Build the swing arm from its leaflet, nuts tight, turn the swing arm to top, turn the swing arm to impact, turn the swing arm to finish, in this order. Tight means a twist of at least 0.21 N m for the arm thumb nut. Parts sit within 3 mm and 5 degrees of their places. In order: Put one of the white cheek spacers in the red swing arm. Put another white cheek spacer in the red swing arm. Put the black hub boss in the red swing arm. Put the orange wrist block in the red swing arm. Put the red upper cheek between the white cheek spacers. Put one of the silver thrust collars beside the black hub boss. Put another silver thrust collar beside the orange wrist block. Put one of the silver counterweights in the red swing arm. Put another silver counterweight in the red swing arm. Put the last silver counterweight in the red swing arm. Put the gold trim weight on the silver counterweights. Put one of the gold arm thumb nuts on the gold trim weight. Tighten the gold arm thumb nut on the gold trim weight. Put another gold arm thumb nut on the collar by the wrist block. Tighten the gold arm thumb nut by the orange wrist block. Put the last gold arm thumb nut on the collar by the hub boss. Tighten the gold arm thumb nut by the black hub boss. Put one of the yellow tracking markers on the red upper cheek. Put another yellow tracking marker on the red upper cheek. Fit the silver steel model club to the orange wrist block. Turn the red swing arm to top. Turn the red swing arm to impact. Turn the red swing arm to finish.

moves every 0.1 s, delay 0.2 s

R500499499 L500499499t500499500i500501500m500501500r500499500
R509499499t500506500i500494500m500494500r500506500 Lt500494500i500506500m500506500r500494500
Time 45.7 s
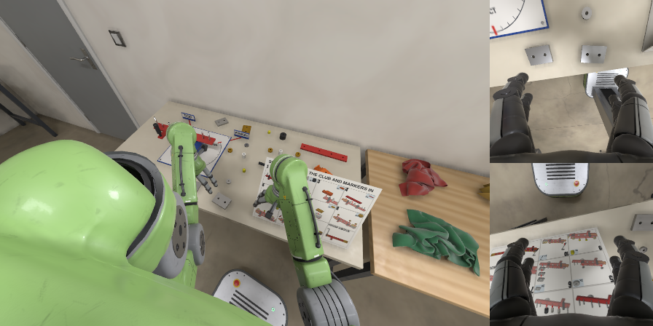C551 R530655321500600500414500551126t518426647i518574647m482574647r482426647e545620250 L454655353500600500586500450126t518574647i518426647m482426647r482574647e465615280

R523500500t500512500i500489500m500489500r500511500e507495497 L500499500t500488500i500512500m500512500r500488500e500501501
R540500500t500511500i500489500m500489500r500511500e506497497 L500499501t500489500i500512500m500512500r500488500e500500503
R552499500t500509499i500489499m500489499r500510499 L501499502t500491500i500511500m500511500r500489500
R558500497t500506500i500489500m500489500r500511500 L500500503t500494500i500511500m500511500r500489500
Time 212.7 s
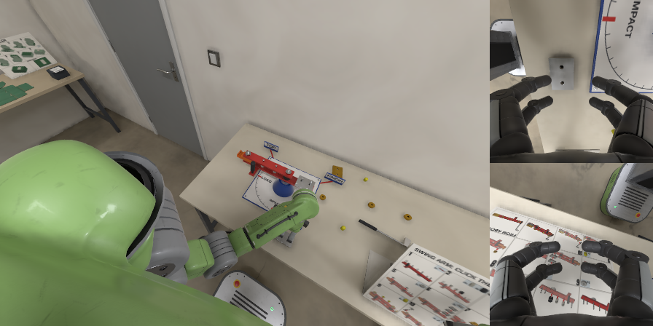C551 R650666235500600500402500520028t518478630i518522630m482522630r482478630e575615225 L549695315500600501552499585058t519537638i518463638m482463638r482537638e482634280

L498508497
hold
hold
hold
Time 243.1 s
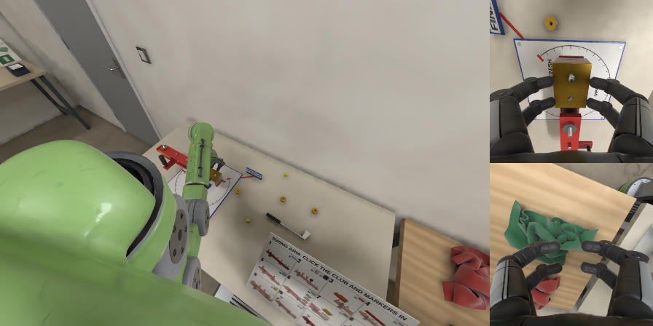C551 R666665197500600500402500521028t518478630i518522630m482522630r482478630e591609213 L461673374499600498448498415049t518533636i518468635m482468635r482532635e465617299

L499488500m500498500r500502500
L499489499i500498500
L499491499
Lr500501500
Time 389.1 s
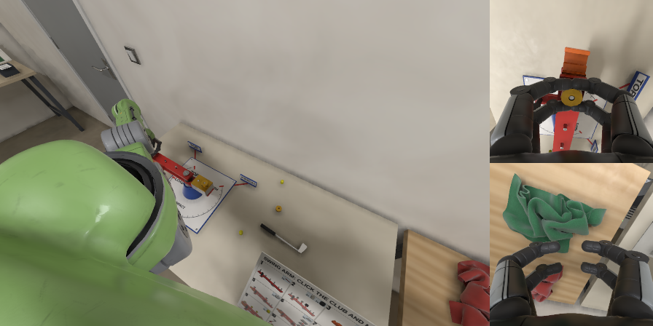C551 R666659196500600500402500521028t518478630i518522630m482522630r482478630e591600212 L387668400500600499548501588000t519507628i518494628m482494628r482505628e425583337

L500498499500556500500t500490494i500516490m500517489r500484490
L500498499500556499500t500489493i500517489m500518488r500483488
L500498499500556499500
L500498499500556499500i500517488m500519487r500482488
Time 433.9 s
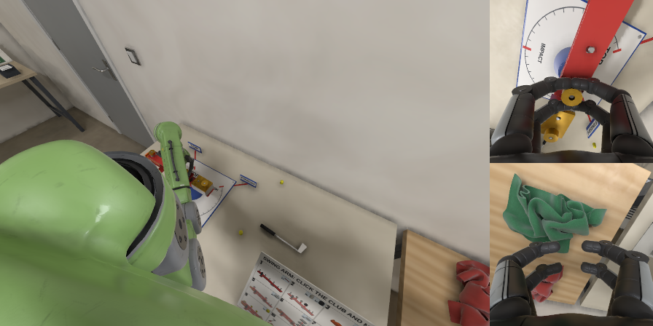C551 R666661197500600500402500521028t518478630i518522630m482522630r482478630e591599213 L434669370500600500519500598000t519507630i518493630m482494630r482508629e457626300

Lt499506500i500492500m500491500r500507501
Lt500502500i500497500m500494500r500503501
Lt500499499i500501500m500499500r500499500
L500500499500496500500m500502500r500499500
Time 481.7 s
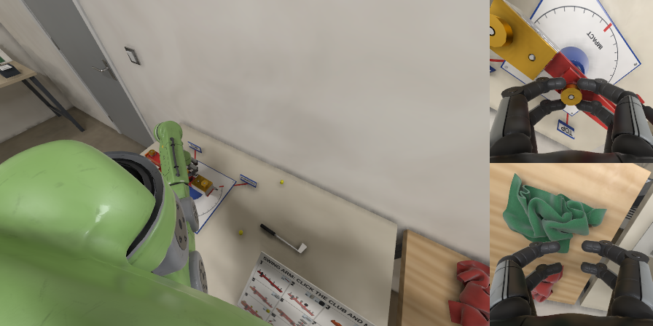C551 R666660197500600500402500521028t518478630i518522630m482522630r482478630e591598213 L434669371499600499402499481014t518515631i518485631m482485631r482515630e457615298

Li500505500m500505500r500495500
Lt500501500i500505500m500505500r500495500
L499499500500502500500i500500499m500501500r500495500
L499500500500504500500t500500499i500501499m500501499r500499499
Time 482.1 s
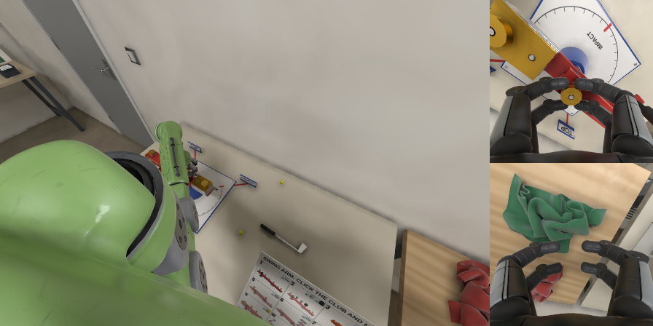C551 R666660197500600500402500521028t518478630i518522630m482522630r482478630e591598213 L434669371499600499402499481007t518511631i518489631m482489631r482511631e457615298

L499500500500505500500t500494496i500508495m500507495r500493495
L499500499500506499500t500490494i500515491m500514491r500487491
L499499499500506499500i500515491
L498499499500506500500t500491495i500515491m500510495
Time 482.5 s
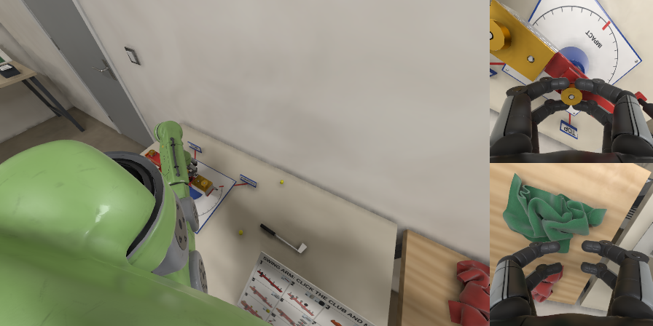C551 R666660197500600500402500521028t518478630i518522630m482522630r482478630e591598213 L434669371499600499401499486005t518511630i518490631m482492629r482508630e457615298

L498498499500506500500t500491495i500516491m500512493r500489493
L498498499500506500500t500490494i500517489m500514491r500487491
L498499500500506500500t500490493i500518488m500515490r500485490
L498499500500506500500t500490493i500518488
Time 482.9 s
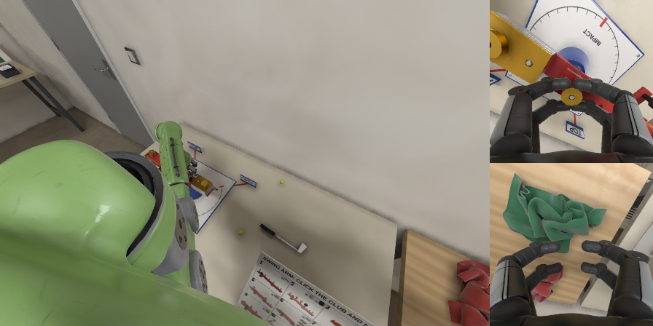C551 R666660197500600500402500521028t518478630i518522630m482522630r482478630e591598213 L434669370500600499400500495002t518509630i518491630m482494629r482506628e457615298

L499498500500506500500t500489493i500516490m500517490r500484490
L499498500500506500500
L499498500500506500500
L499498500500506500500
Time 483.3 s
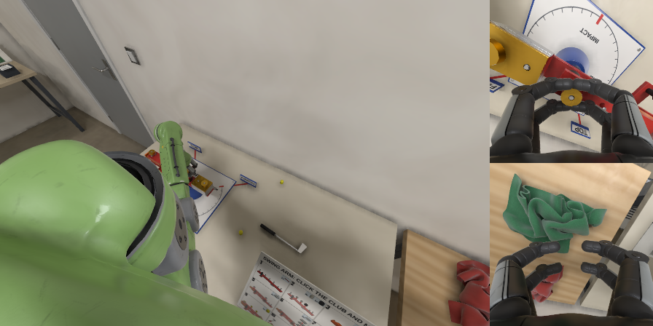C551 R666660197500600500402500521028t518478630i518522630m482522630r482478630e591598213 L434669370499600499400499504000t518507629i518496628m482494629r482505628e457616298

L499498500500505500500
hold
hold
Lt500493495i500512492m500513492r500487492
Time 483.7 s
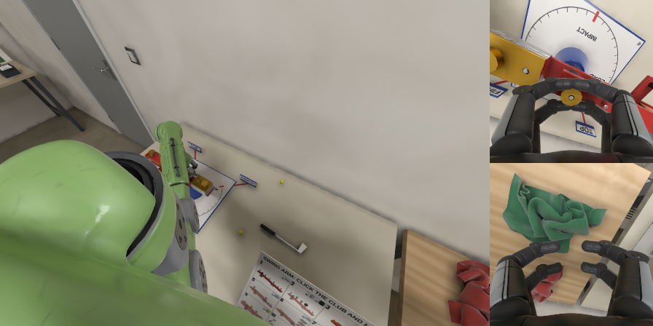C551 R666660197500600500402500521028t518478630i518522630m482522630r482478630e591598213 L434669370499600499401499512000t518506629i518496629m482495629r482505629e457616298

L499498500t500498499i500504498m500505498r500495498
L499497500t500501500i500499500m500500501r500500501
L499497500t500501500m500499500r500501500
L499497500t500502499i500499499m500498499r500501499
L499495500t500502499i500498499m500498499r500502499
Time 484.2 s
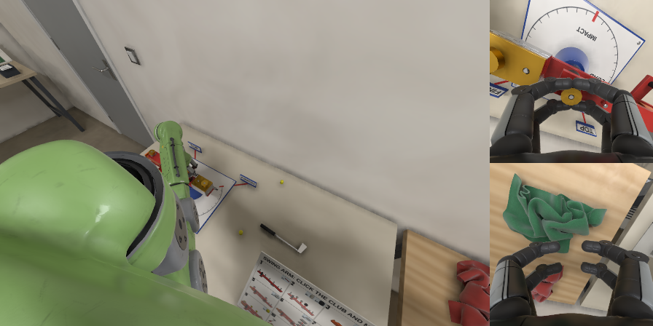C551 R666660197500600500402500521028t518478630i518522630m482522630r482478630e591598213 L434668371499600499401499512000t519508630i518494630m482493630r482507630e457616298

L503486500500499500500t500506500i500493499m500494499r500506499
L511478501500496500500t500512500i500486499m500488499r500513500
L530480503501491499500t500512502i500485499m500487498r500514500
L547495504500485499500t500506500i500490500m500492500r500508501
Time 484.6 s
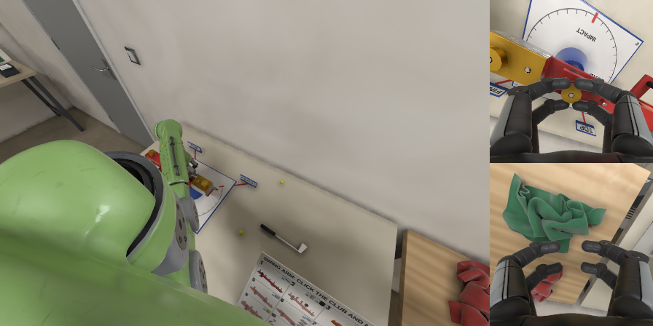C551 R666660197500600500402500521028t518478630i518522630m482522630r482478630e591598212 L436664370499600499400499510012t519515630i518487630m482487630r482513629e458614298

L555507504500483500500t500501500i500497501m500498501r500502501
L555511506500482500500t500498500i500501501
L554514505500482499500i500502501
L554514506500482499500t500499500
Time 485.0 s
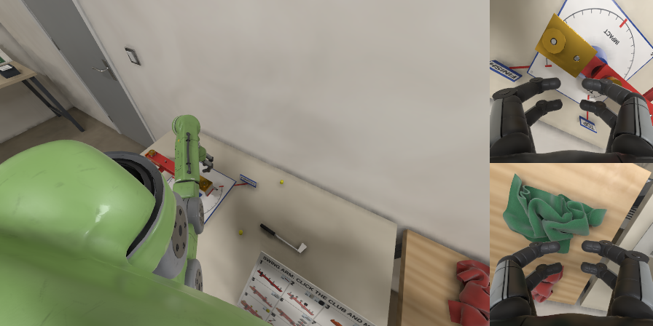C551 R666660197500600500402500521028t518478630i518522630m482522630r482478630e590598213 L456665373498600499401498487027t519521631i518478630m482479630r482520630e463612298

L554514505500483499500
L554514504501483499500
L554514505501483499500
L554515505501483499500
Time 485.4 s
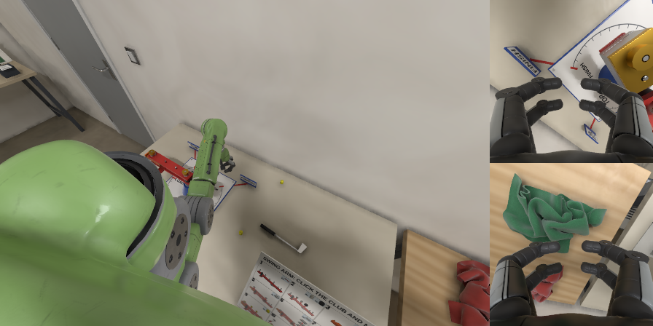C551 R666660197500600500402500521028t518478630i518522630m482522630r482478630e591598213 L479671376499600499407498463024t519520631i518480630m482480630r482520630e470612300

L554515506501482499500
L554515505501482498500
L554514506501483498500
L553515506500483499500
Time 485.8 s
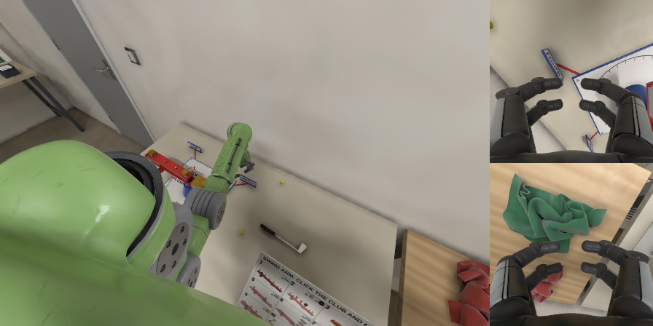C551 R666660197500600500402500521028t518478630i518522630m482522630r482478630e590598213 L499676378499600500418499443024t519520631i518480630m482480630r482520630e475611304

L554515506500483499500
L554515505501483499500
L553514505501482499500
L552514505501483498500
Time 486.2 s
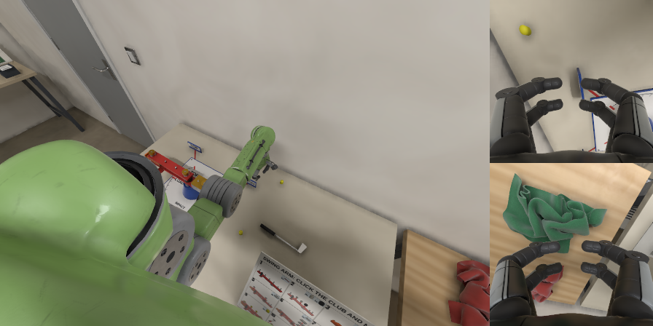C551 R666660197500600500402500521028t518478630i518522630m482522630r482478630e590598212 L524683380499600499436499423024t519520631i518480630m482480630r482520630e488609314

L549513506501484498500
L542512505501486499500
L528512504501491499500
L515513502501495499500
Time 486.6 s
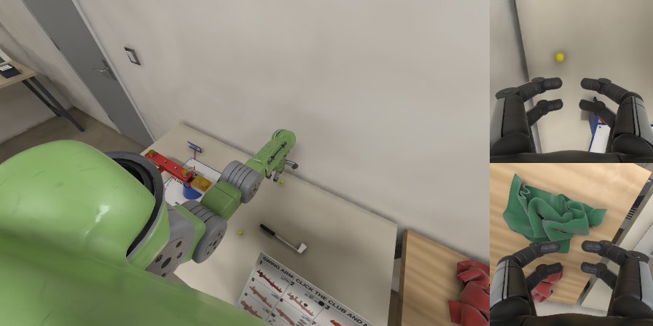C551 R666660196500600500402500521028t518478630i518522630m482522630r482478630e590598212 L544689382499600499455499410024t519520631i518480630m482480630r482520630e502603323

L504509501
L500502500
hold
hold
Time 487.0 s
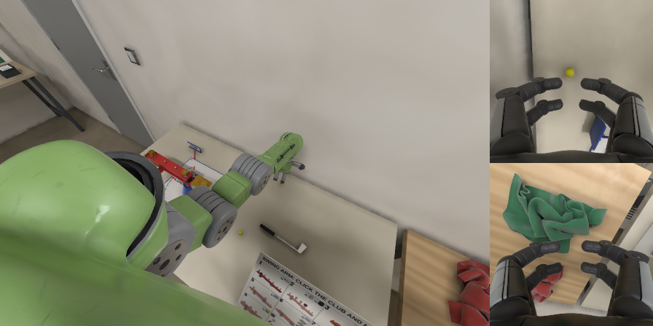C551 R666660196500600500402500521028t518478630i518522630m482522630r482478630e590598212 L548693383500600500460500409024t519520631i518480630m482480630r482520630e505602325

hold
hold
L499499501
hold
hold
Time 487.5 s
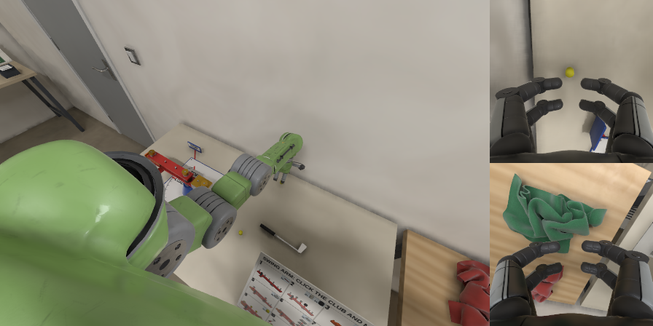C551 R666660196500600500402500521028t518478630i518522630m482522630r482478630e590598212 L549693383500600500459500409024t519520631i518480630m482480630r482520630e505603325

hold
L496510502500499500500
L495521504500498500500
L495524504500498500500
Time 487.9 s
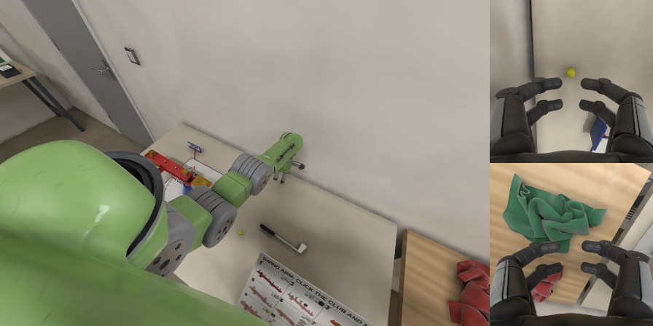C551 R666660196500600500402500521028t518478630i518522630m482522630r482478630e590598212 L549693383500600500459500409024t519520631i518480630m482480630r482520630e506602326

L498521503
L498517500
L497510498e502499503
Le502495503
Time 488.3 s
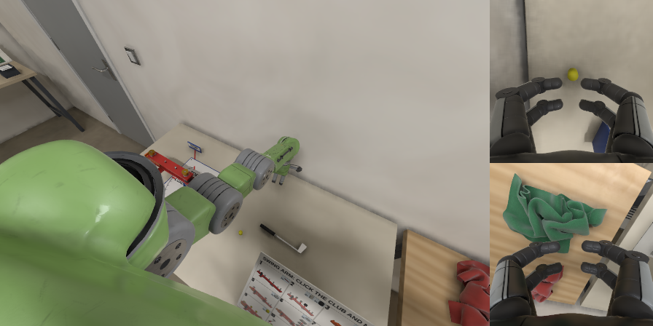C551 R666660196500600500402500521028t518478630i518522630m482522630r482478630e590598212 L548703385500600500462500408024t519520631i518480630m482480630r482520630e508602331

Le502493503
L498499498e501496501
Le500500499
Le499501499
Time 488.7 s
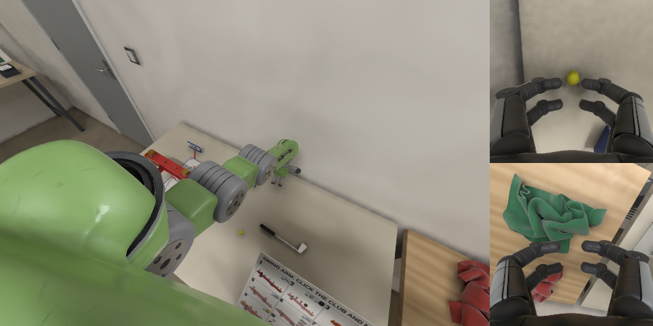C551 R666660196500600500402500521028t518478630i518522630m482522630r482478630e590598212 L547704385500600500461500408024t519520631i518480630m482480630r482520630e509600332

Le499500499
Le499500499
Lt500498500i500502500m500502500r500498500
Lt500496500i500505500m500505500r500495500
Lt500496500
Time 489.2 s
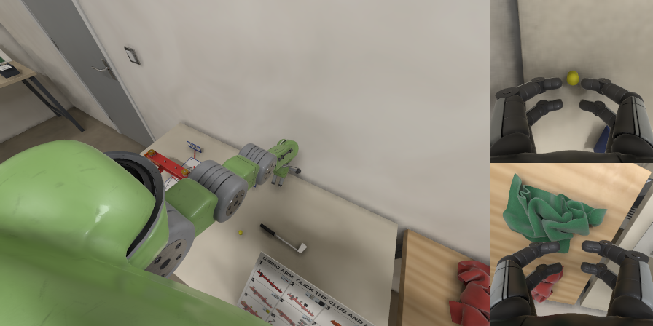C551 R666660196500600500402500521028t518478630i518522630m482522630r482478630e590598212 L547704385500600500461500408024t519520631i518480630m482480630r482520630e509599332

Lt500496500i500505500m500505500r500495500
Lt500497500i500505500m500505500r500495500
Lt500497500i500505500m500505500r500495500
Lt500497500i500505500m500505500r500495500
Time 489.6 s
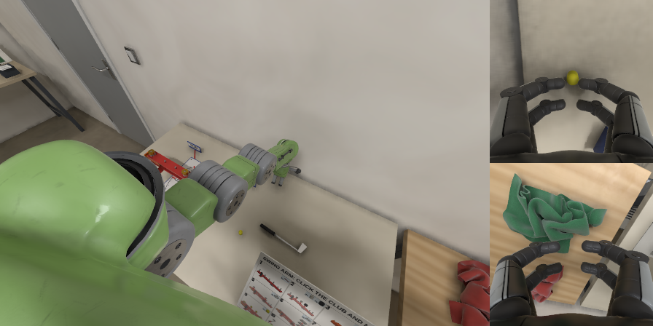C551 R666660196500600500402500521028t518478630i518522630m482522630r482478630e590598212 L547704385500600500461500408014t519515631i518485630m482485630r482515630e509600332

Lt500501500i500501500m500505500r500495500
Lm500505500r500495500
Li500500499m500505500r500495500
Lt500498499i500503499m500501499r500498499
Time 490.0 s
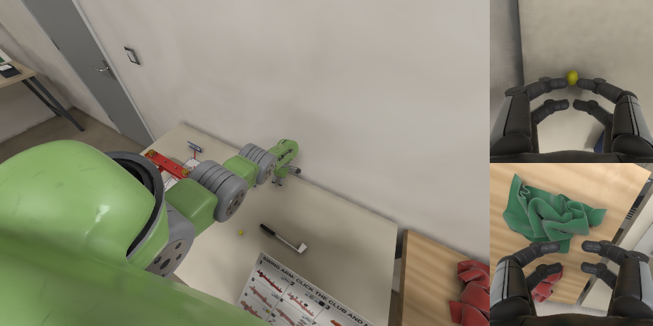C551 R666660196500600500402500521028t518478630i518522630m482522630r482478630e590598212 L547704385500600500461500408010t519514631i518488631m482490630r482509630e509600332

Lt500494498i500507497m500505497r500495497
Lt500495498m500504497
hold
hold
